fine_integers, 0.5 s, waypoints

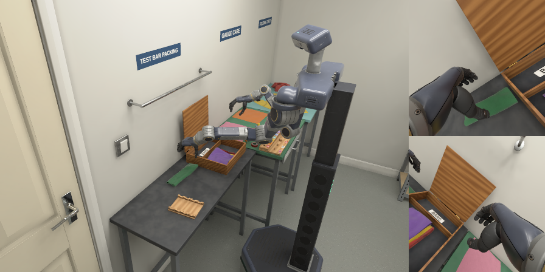R 507 -242 1065, 30 16 -94, 90 28 33, 48, tips 15 15 124, 21 78 126, 4 78 125, -13 79 122, -28 81 109. L 600 196 949, 17 -8 -98, -98 3 -18, 84, tips 15 3 124, 21 -96 126, 4 -96 125, -13 -97 122, -27 -94 107. Base. Camera -184 1377 1831, 44 -76 -48, -86 -50 1
50716,-24248,106459,17345,23912,4609,4819,1523,1515,12414,2144,7846,12570,355,7822,12529,-1284,7858,12165,-2796,8082,10927,59971,19563,94897,-21272,22004,-2789,8409,1493,282,12405,2124,-9628,12551,430,-9626,12511,-1300,-9691,12209,-2707,-9409,10730,0,0,0

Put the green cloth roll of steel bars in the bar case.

49790,-26733,107756,16821,24100,3804,4961,1546,1482,12413,2141,7864,12571,358,7830,12526,-1282,7913,12167,-2792,8132,10926,60874,22258,90338,-21682,21734,-1033,9144,1500,541,12408,2122,-9944,12553,407,-10052,12514,-1281,-10041,12111,-2805,-10076,10404,9,3,1
